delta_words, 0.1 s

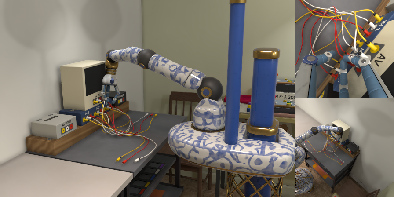R -236 445 1712, -14 97 -18, -96 -9 28, 15, tips 0 -34 147, 6 -1 144, -7 0 144. Base. Camera 608, 0 25 97, 100 2 0

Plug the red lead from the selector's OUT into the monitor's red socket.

R right 5 near 3 tipaway 0 close 2t500500500i489499495m511498494 B500500500
